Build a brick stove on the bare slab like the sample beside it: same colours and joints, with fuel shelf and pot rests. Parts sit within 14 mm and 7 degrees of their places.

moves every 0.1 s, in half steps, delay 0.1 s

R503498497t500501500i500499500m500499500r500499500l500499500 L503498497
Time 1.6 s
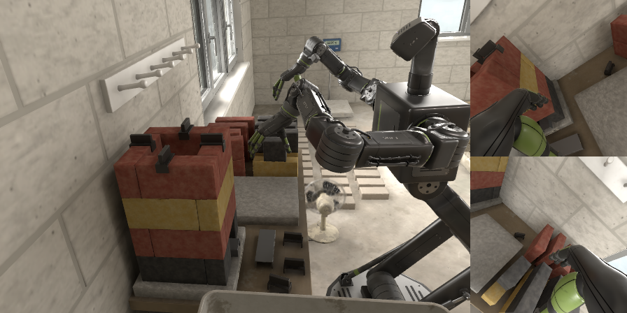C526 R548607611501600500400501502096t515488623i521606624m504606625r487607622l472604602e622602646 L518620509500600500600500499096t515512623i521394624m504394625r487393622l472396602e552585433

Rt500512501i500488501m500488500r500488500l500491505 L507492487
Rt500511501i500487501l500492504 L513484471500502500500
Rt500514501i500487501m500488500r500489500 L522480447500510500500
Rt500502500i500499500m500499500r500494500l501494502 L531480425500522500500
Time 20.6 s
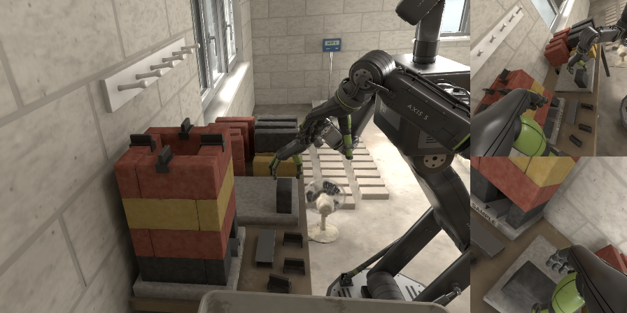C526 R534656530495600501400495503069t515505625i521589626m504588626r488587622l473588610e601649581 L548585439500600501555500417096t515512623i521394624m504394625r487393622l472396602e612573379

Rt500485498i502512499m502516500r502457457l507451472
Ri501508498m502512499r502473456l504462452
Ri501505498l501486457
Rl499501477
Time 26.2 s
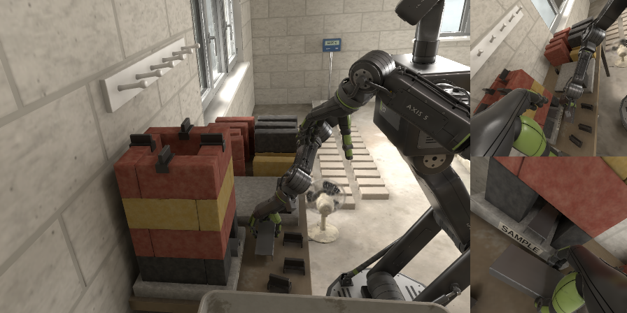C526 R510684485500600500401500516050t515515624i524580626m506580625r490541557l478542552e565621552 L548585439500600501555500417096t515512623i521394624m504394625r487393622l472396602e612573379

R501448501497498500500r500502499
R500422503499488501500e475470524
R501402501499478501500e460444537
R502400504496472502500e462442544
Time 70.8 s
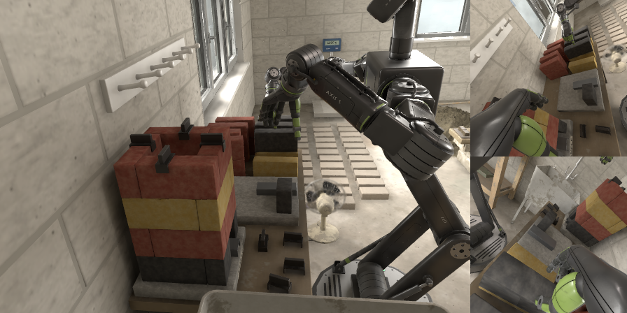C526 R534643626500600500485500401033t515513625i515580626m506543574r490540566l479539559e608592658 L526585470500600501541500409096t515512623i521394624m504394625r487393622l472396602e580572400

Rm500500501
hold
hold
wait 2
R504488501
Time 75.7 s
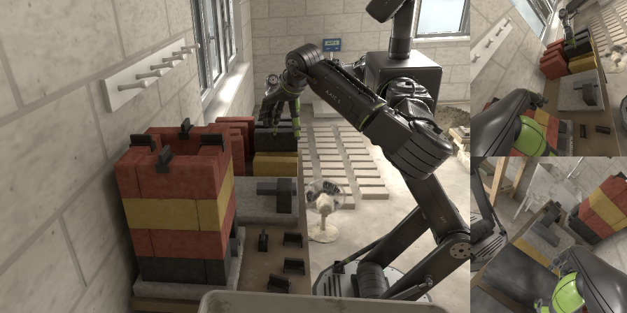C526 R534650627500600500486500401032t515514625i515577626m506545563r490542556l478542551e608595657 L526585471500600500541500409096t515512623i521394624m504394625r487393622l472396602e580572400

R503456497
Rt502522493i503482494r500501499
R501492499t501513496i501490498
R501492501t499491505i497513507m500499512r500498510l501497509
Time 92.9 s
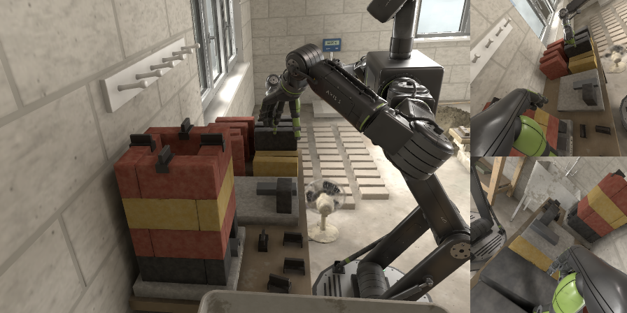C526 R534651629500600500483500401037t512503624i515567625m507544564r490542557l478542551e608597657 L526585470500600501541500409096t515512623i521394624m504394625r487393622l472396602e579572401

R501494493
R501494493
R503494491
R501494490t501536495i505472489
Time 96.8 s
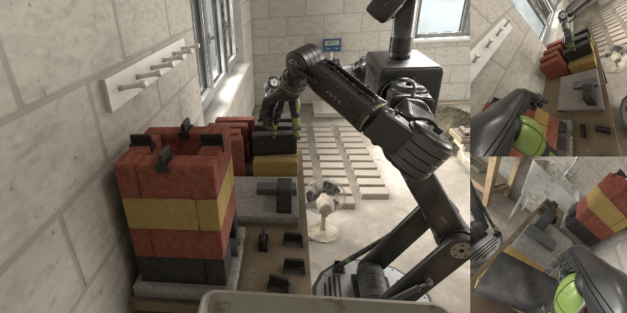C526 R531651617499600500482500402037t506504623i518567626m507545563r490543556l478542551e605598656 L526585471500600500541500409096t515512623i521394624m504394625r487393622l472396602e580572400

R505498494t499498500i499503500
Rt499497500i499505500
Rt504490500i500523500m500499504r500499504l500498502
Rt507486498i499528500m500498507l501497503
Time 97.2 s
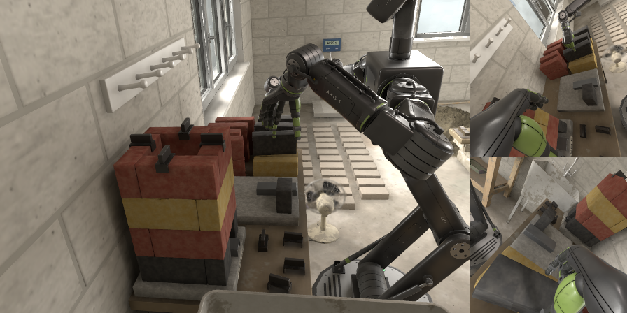C526 R532650616499600500483499402045t505498623i516571626m507545563r490543556l478542551e605598656 L526585470500600501541500409096t515512623i521394624m504394625r487393622l472396602e580572400

Rt509486498m500498507r500498507l501498505
Rt506495499i499513499m500499507
Rt503503501r500501503l500500503
Rt501508503i500502500m500500503r500500502
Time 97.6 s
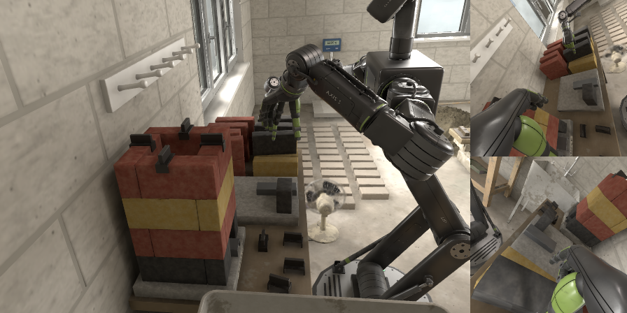C526 R532650616499600500483500401071t514485622i515599625m507543572r490541563l479539556e605598656 L526585470500600501541500409096t515512623i521394624m504394625r487393622l472396602e580572400

R504486498t500507502r500500502l500500502
R505470494499498499500m500500501r500499503
R505462477r500499501l500500502
R505466456500498503500r500499501
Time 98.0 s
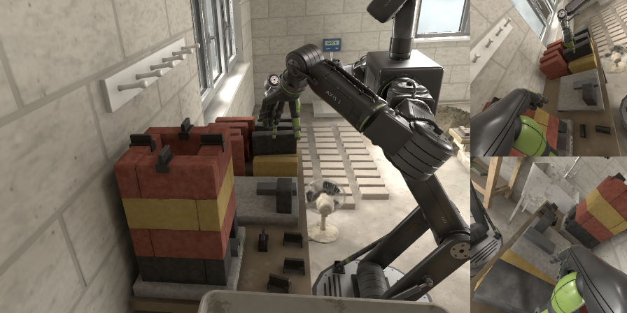C526 R532647615500600499483499401064t514493624i515600625m507543574r490541566l478539558e605597656 L526585470500600501541500409096t515512623i521394624m504394625r487393622l472396602e580572400

R507472430502492510500
R512478410502484515500
R513484398502480518500
R513488398502480521500
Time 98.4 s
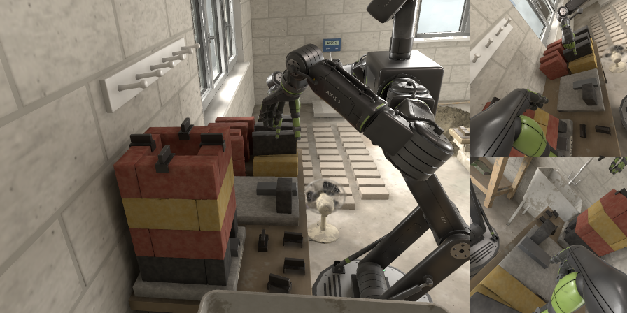C526 R533641598492600500492500400063t514493624i515600626m507543574r490540566l478539559e603597655 L526585470500600501541500409096t515512623i521394624m504394625r487393622l472396602e580572401

R512490402499480521500e474512487
R512490408498480520500e465510481
R510492425498486514500
R507494446499494507500
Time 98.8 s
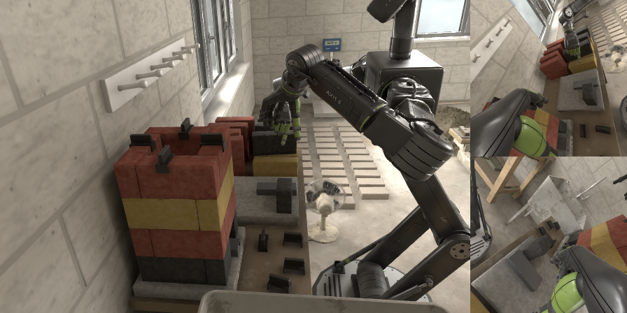C526 R535639577477597498507500400063t514493624i515600626m507543574r490540566l478539559e597600652 L526585470500600501541500409096t515512623i521394624m504394625r487393622l472396602e580572401

R505496472
hold
hold
hold
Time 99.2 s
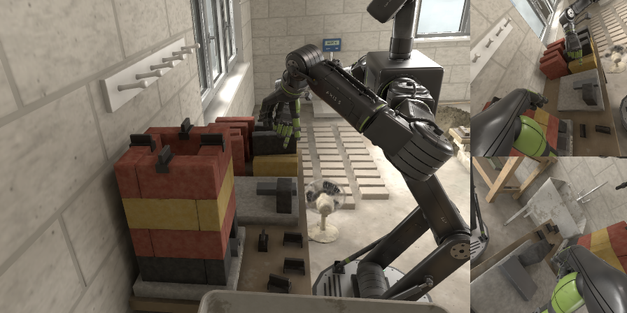C526 R535639571475597498508500400063t514493624i515600626m507543574r490540566l478539559e593601650 L526585470500600501541500409096t515512623i521394624m504394625r487393622l472396602e579572401

hold
hold
R501500501
R503500503
hold
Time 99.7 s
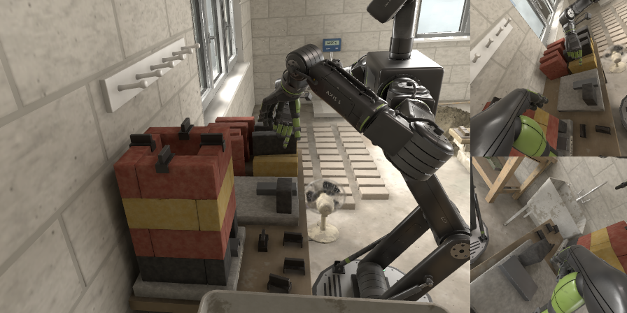C526 R535639572475597498508500400063t514493624i515600626m507543574r490540566l478539559e593601650 L526585470500600501541500409096t515512623i521394624m504394625r487393622l472396602e580572401

hold
R501498501
hold
B501494497
B502481491
B503467483
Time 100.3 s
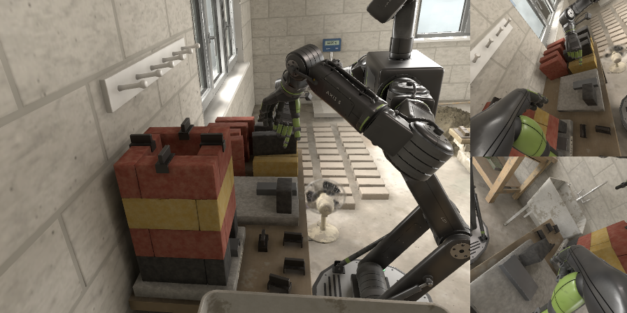C526 R535639572475597498508500400063t514493624i515600626m507543574r490540566l478539559e594601651 L526585470500600501540501409096t515512623i521394624m504394625r487393622l472396602e579572401

B504455477
B505448474
B505447474
B504452476
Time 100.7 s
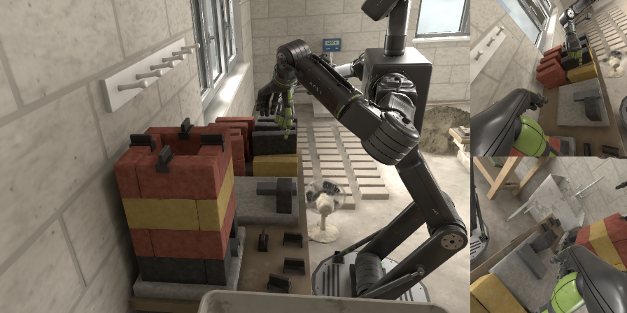C526 R540639597475597499501500400063t514493624i515600626m507543574r490540566l478539559e605601671 L525585496500600500534500406096t515512623i521394624m504394625r487393622l472396602e572572423

B503461480
B502474487
B501490494
hold
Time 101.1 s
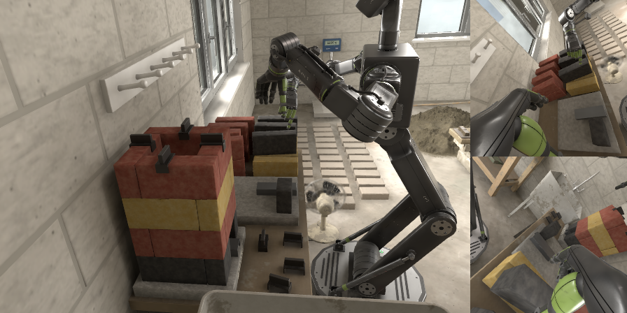C526 R547639621475597500495499400063t514493624i515600626m507543574r490540566l478539559e614601689 L525585521500600500529500404096t515512623i521394624m504394625r487393622l472396602e569572443

hold
hold
hold
hold
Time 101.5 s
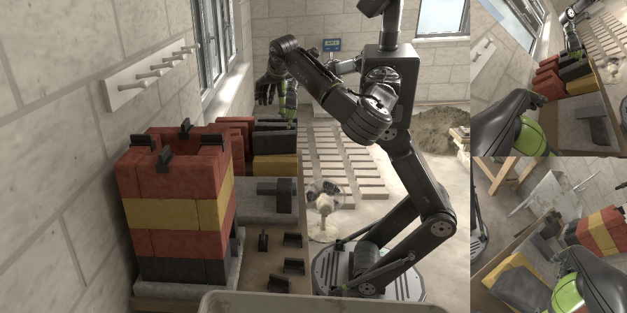C526 R547639618475597501495500400063t514493624i515600626m507543574r490540566l478539559e614601689 L524586518501600501529501404096t515512623i521394624m504394625r487393622l472396602e569572444

hold
hold
hold
hold
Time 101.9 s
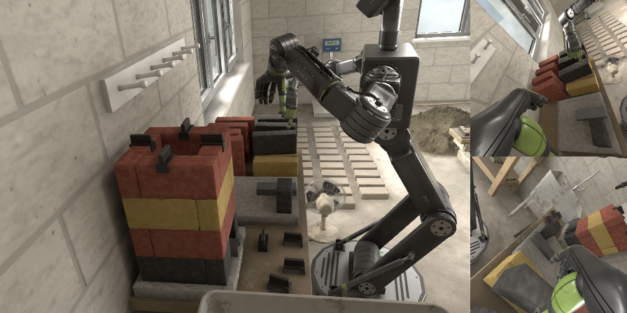C526 R547639620475597501495500400063t514493624i515600626m507543574r490540566l478539559e615601689 L525585520500600500529500404096t515512623i521394624m504394625r487393622l472396602e569572444

R496506499t501505500i500498500
R490512502500500503500t501513500i500490500
R493510502i500490500
Rt500505500i500490499
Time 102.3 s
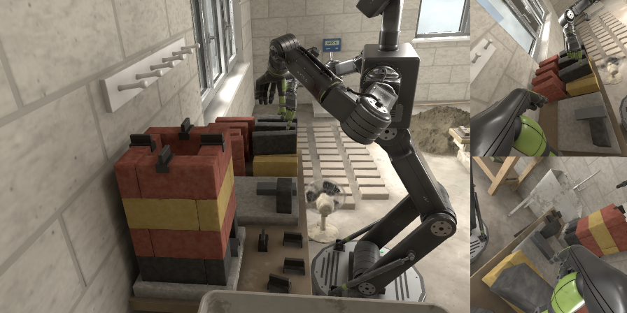C526 R546641619475597501495500400056t515499624i515596626m507543574r490540566l478539559e614602689 L525585520500600501529500404096t515512623i521394624m504394625r487393622l472396602e569572444

R503498500t500504500i500497500
Rt500502500i500501500
Rt500507500i500497500r500500499
Rt500501500i500497500r500501500
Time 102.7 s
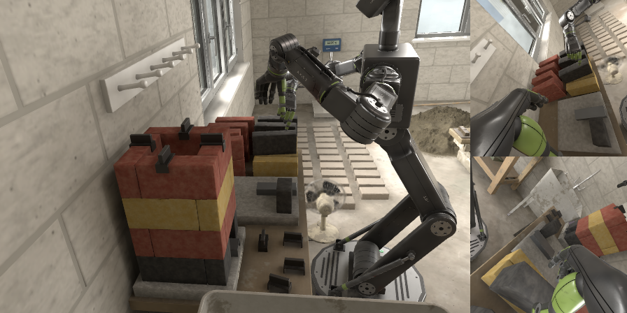C526 R545641619474597501495500400044t515507624i515588626m507543574r490540566l478539559e614603689 L525585520500600501529500404096t515512623i521394624m504394625r487393622l472396602e569572444

Rt500505500i500494500r500500499 Lm500501500
Rt500511500i501489500m500500497r500500497l501501498 Li498500500m500515500r500508501l500501501
Rt500516499i501484499r500500497 Li496500500m500547485r500538496l502520507
Rm500500497r500500497l501501497 Li495500500m501555465r502563471l505552499
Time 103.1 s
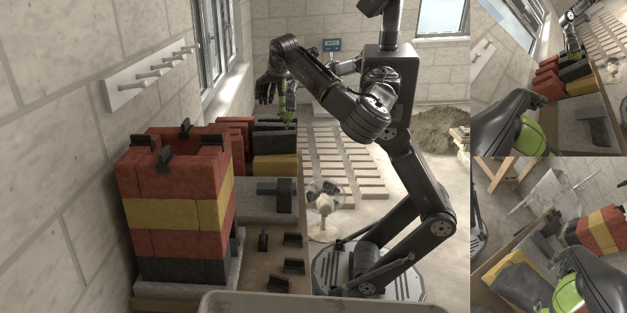C526 R545641619474597501495500400035t516513624i515582626m507543573r490540565l478539559e614603689 L525585520500600501529500404096t515512623i521394624m504397625r488395622l472396602e569572444

Rm500500497r500500497l501500498 Lm502543453r502554450l507563471
Rm500500497l500500498 Li498500500m502518464r503527451l505542452
Rm500500497r500500497l500500498 Lr501505472
Rm500500497r500500497l500500498 Lm501501494l500500484
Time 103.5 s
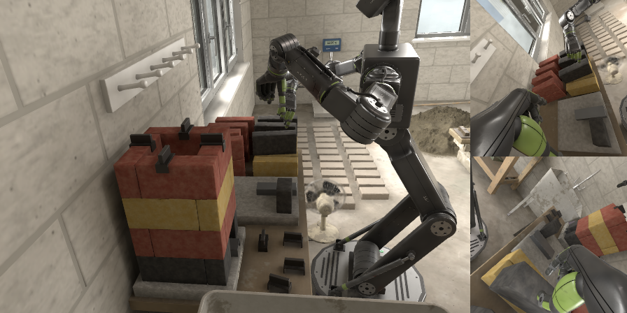C526 R545641619474597501495500400016t515525623i516569625m507543570r490540561l479540556e614602689 L525585520500600501529500404072t515512623i516396624m505454585r489459584l478457590e569572444

Rm500500497l500501498 Ll501500498
Rt500490501i499509501m500500506r500500504l500499504 Lt500498501i500502501r500500498l501500497
Rt500482501i499517501m500500506l500499505 L502504515t500488501i500511501r500500499
Rm500500506 L501514534
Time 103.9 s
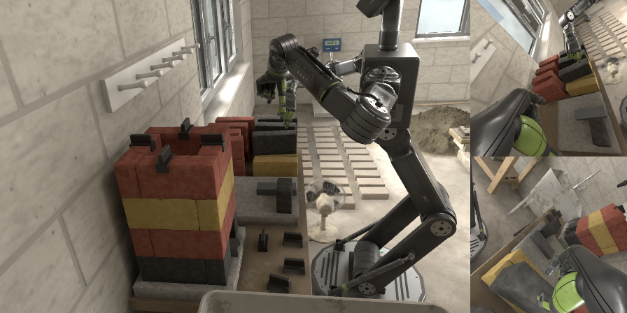C526 R545641619474597501495500400018t515524624i516571625m507543567r490540559l479540554e614602689 L525585520500600501529500404071t515512623i516395624m507456574r490460567l479462562e569572444

Rm500501503r500500502 L499526559500504500500t500487501i500514501
Rr500500502l500500501 L496536584500506500500i499506500
L495544596500508500500t500494498i500506500
Rr500500502 L498546599500510500500t500498500i500504500
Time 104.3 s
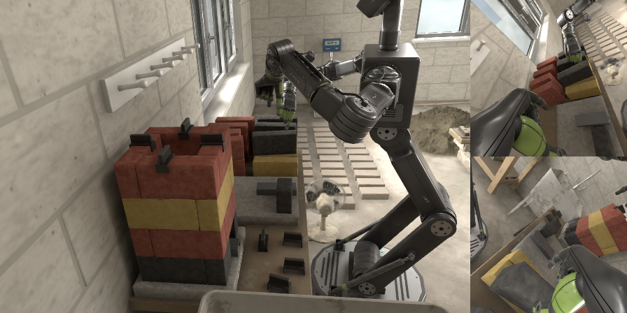C526 R545641619474597501495500400042t515508624i515586626m507544574r490540564l478539559e614603689 L524591532501600500526500404049t515497625i515410626m507456574r490460566l479461560e561573449

L498544599501512501500t500496500i500503500
L498544599500512503500t500496500i500505500m500500499r500500499e436512563
L498544599500510503500t500501500i500501500m499500500r500499500e438514573
L496544598501510501500t500499500r500499500e443516576
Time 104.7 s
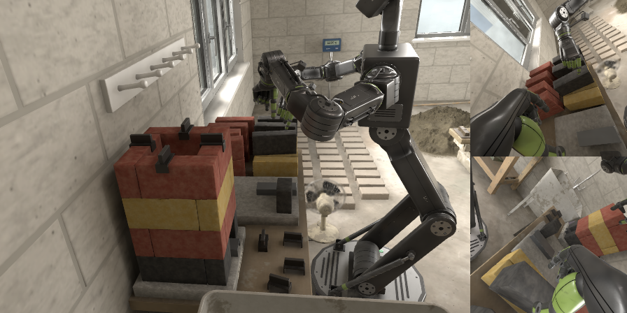C526 R545641619474597501495500400042t516507624i515586626m507544574r490540566l478539559e614602689 L522601554501600500518500402042t515493625i515415625m507456574r490460566l479461560e546576462

L496546598500512500500r500500501
L496546598501512501500
L496546598501512501500m501500500
L496546598501510501500
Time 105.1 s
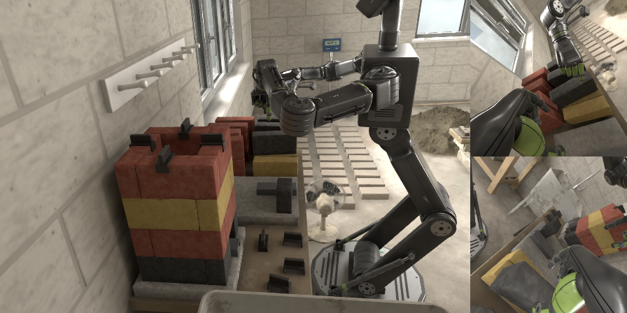C526 R545641620474597501495500400042t516507624i515586626m507544574r490540566l478539559e614603689 L521612575501600500509500400042t515492625i515415625m506456574r490460566l479461560e534581479

L496546598501510501500
L495546596501512501500r500500499e479520593
L495548594500510503500e486520591
L495550594500508503500e492522597
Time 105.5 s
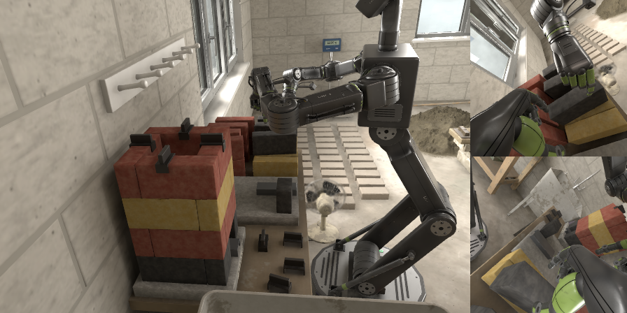C526 R545641620474597501495500400042t516507624i515586626m507544574r490540566l478539559e614602689 L520622597501600500500500400042t515492625i515415625m507456574r490460566l479461560e528586500

L496556586501506501500e499526589
L494558579501504501500
L496552557
L498544531
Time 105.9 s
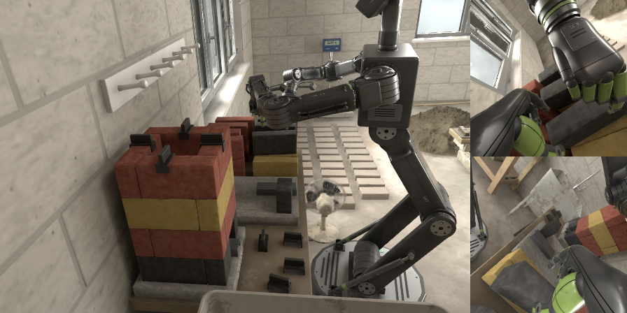C526 R545641620474597501495500400042t516507624i515586626m507544574r490540566l478539559e614602689 L519635617500600499495499400042t515492625i515415625m507456574r490460566l479461559e527591519

L497526509
L500510497
hold
hold
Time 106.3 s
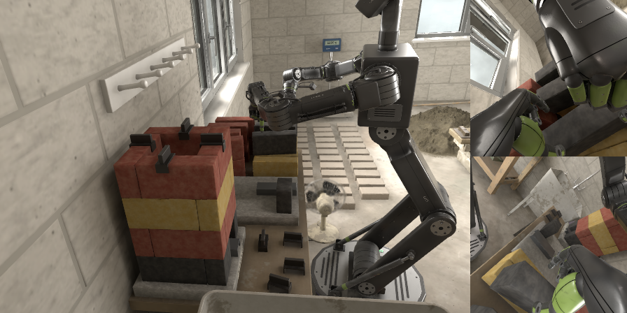C526 R545641620474597501495500400042t516507624i515586626m507544574r490540566l478539559e614602689 L518641622500600500495500400042t515492625i515415625m507456574r490460566l479461559e529595524

hold
hold
hold
L501494496
hold
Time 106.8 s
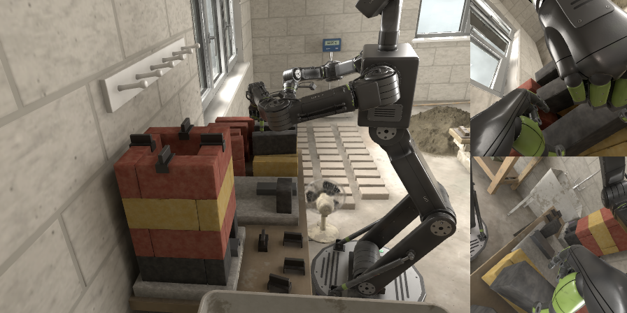C526 R545641620474597501495500400042t516507624i515586626m507544574r490540566l478539559e614602689 L518641622500600500495500400042t515492625i515415625m507456574r490460566l479461559e529595524

hold
hold
R501512499 L501510493
R501526496500498500500 L501522487
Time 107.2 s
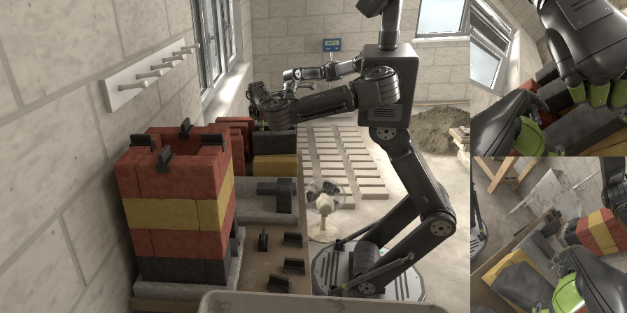C526 R545641620474597501495500400042t516507624i515586626m507544574r490540566l478539559e614602689 L518641621500600500495500400042t515492625i515415625m507456574r490460566l479461559e528594524

R501540496 L501534487
R501546496 L501540487
R503540497 L500536492
R501530499 L501526496
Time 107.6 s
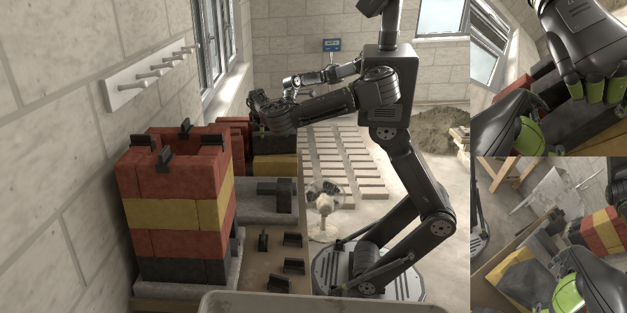C526 R545651620474597501496500400042t516507624i515586626m507544574r490540566l478539559e615606688 L518649619500600500495500400042t515492625i515415625m507456574r490460566l479461559e529598522

R501514499 L504512498
hold
L501498499
hold
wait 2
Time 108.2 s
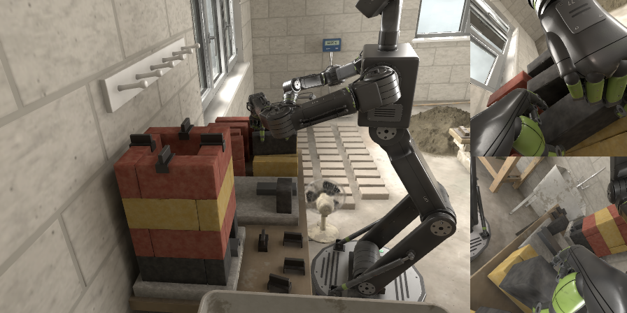C526 R546654620474597501496500400042t516507624i515586626m507544574r490540566l478539559e616608687 L518652619500600500495500400042t515492625i515415625m507456574r490460566l479461559e530600522

R501498496
R500498494
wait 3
Rt500505500i500496500 Lt500496500i500505500
hold
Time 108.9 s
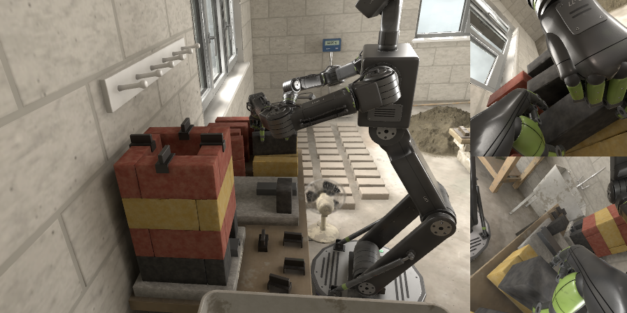C526 R545654619474597501496500400042t516507624i515586626m507544574r490540566l478539559e616608687 L518652619500600500495500400042t515492625i515415625m507456574r490460566l479461559e530600522

Li500505500
Rt500504500i500496500 Lt500497500i500505500
Ri500496500 Lt500497500i499500500
Rt500498500i500495500 Lt500497500i500499500
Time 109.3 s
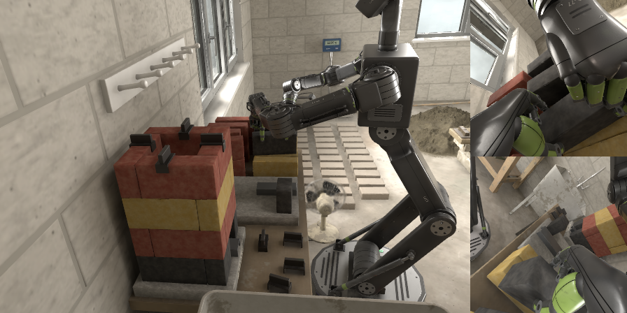C526 R545654619474597501496500400036t515512624i515582626m507544574r490540566l478539559e616608687 L518652620500600500495500400035t515488625i515419626m507456574r490460566l479461559e530600522

Rt499500500i500499500 L501498496t500500499i500501500
Rt500512499i501489499m500500499r500501499l501500499 Lt500489499i501513499m500500498r500500499l500500499
Rt501524496i502478495m500500497r500500497l501500497 Lt501478496i502525495m500500497r500500497l500500497
Rt502531493i503470492 Lt502471494i503532492m500500497
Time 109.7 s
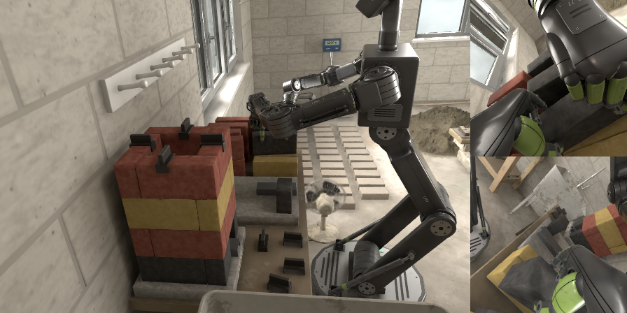C526 R545654619474597501496500400035t515511624i515579626m507544574r490540566l478539559e616608687 L518652619500600500495500400034t515487624i515419626m507456574r490460566l479461559e530600522

R503494497m500500497r500500497 L501494496m500500497r500500497l501500497
R503486497t503531493i504469492m500500497r500500497l500500498 L501488496t502469493i504531492m500500497r500500497l501499497
R501476496t503531493m500500497l500500498 L500476497m500500497
R501462496m500500497r499500497l501501498 L500464497m500500497r500500497l500500498
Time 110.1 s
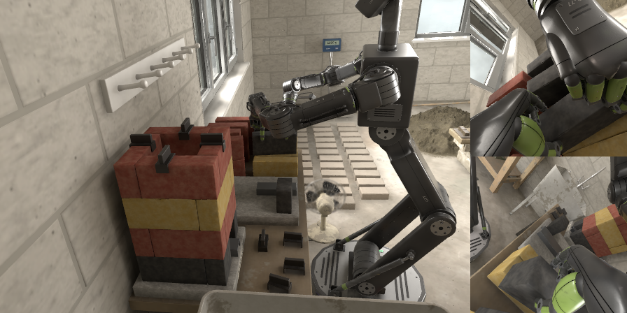C526 R545654619475597501496500400032t515514624i515578625m507544570r491540562l479539556e616608687 L518652619500600499495499400031t515485624i514421625m507456570r490460562l479461555e530600522

R504452496m500500497r499500497l501501498 L501450499m500500497r500500497l500500498
R506444497 L504442498e493472502
R506454497m500500497r500501497l500500498 L504450498m500500497r500499498l500499498e494476500
R504474496 L501472499e497488503
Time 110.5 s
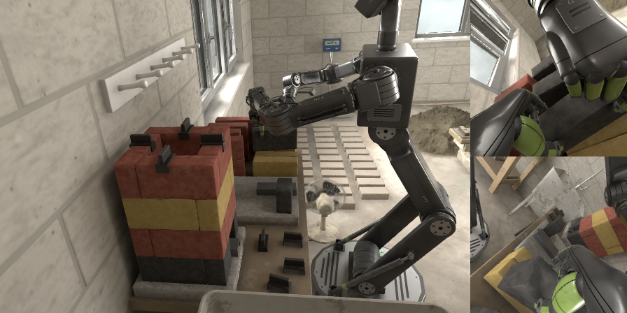C526 R545646619474597501496500400032t516514625i516577626m507544566r490540559l479540553e615605688 L518645619500600500496500400031t516485625i515421625m507456566r490460559l479460553e529597521

R503490497 Le500498503
Rm500501498r500501499l500501499 Lm500499498r499499499l500499499
hold
R502490489 L501488490
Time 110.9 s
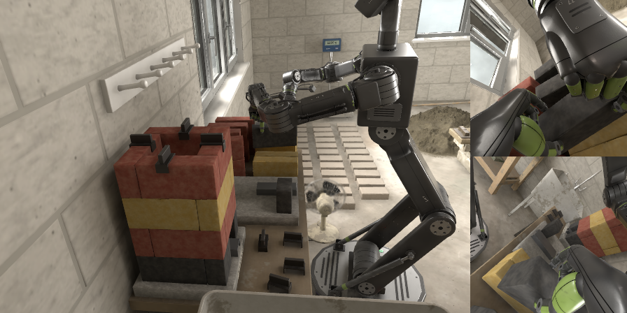C526 R545644619474597501496500400032t515514625i516577626m507544564r490541557l479540552e614604688 L518642619500600500495500400031t516485625i515422625m507456564r490459557l479459551e529595521

R501484476r499502499l500501499 L498482476r500499499l500499500
R494484456 L490484458
R489492435500504500500 L485494440501502499500
R484502417500506500500 L482502423501504499500e502504439
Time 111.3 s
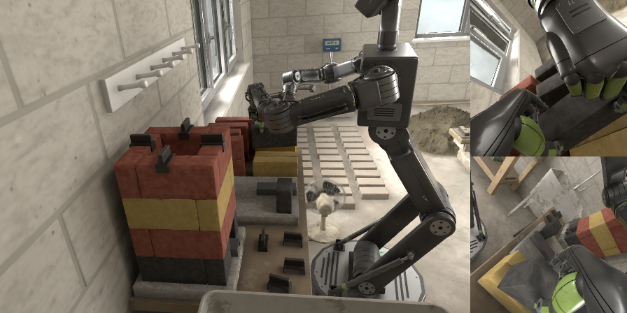C526 R544643615474597501496500400032t516514625i516577626m507545563r490543556l478542551e611605687 L517641615500600500495500400032t516485625i515422625m507455563r490458556l478458551e528595517

R482506407500506500500 L480508413500506500500e505500430
R481510403499506501500 L478510412500508500500
R481510403499506501500 L480512410500508500500
R482518407499508501500 L481518414500506500500
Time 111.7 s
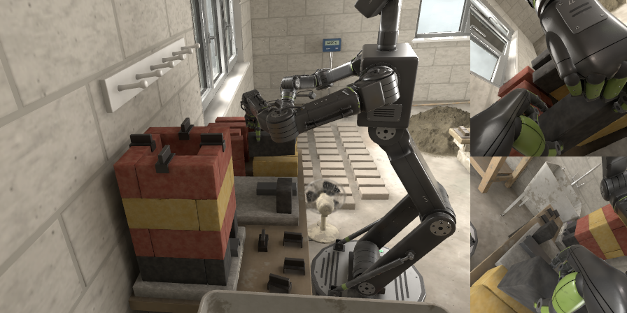C526 R539646596474597502491500400032t515514625i516577626m507545563r490543556l478542551e598610677 L512644598500600500491500400032t516485625i515422625m507455563r490458556l478458551e529596502

R484532414499508501500 L483532421500506500500
R489546432500506500500 L486546438500506500500
R493554455500504500500 L491556459500504500500
R499552477499502501500 L498552482e508520497
